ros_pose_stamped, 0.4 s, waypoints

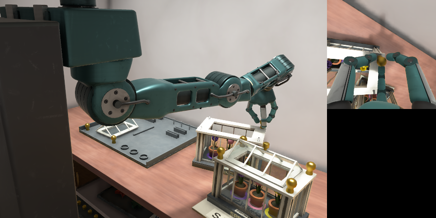R 722 -142 186, 27 -9 -96, -9 -99 7, 28, tips 0 -22 152, 19 11 152, -19 11 152. Base. Camera -274 -434 573, 74 58 -34, 62 -78 2
pose: {position: {x: 0.7219, y: -0.1419, z: 0.1861}, orientation: {x: 0.988, y: -0.040, z: 0.141, w: 0.041}}
gripper: {position: 0.0278}
thumb: {thumb_x: 0.0000, thumb_y: -0.0221, thumb_z: 0.1517}
index: {index_x: 0.0193, index_y: 0.0111, index_z: 0.1521}
middle: {middle_x: -0.0192, middle_y: 0.0111, middle_z: 0.1521}
base: {forward: 0.0000, left: 0.0000, turn_left: 0.000}

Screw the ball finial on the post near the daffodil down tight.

pose: {position: {x: 0.7225, y: -0.1414, z: 0.1861}, orientation: {x: 0.984, y: -0.098, z: 0.138, w: 0.049}}
gripper: {position: 0.0168}
thumb: {thumb_x: 0.0000, thumb_y: -0.0167, thumb_z: 0.1528}
index: {index_x: 0.0155, index_y: 0.0088, index_z: 0.1523}
middle: {middle_x: -0.0155, middle_y: 0.0088, middle_z: 0.1523}
base: {forward: 0.0001, left: 0.0000, turn_left: 0.000}
